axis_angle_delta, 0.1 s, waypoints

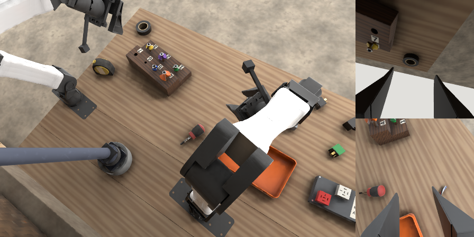R 361 -203 116, 8 57 -82, 98 -17 -2, 62. L 327 300 123, 55 1 -84, -10 99 -5, 75. Camera 42 -332 775, 23 32 -92, 64 -76 -10

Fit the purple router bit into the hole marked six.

right position: 0.4 2.6 -0.1; rotation: 0.20 0.17 0.97 5.5; gripper: 4.6
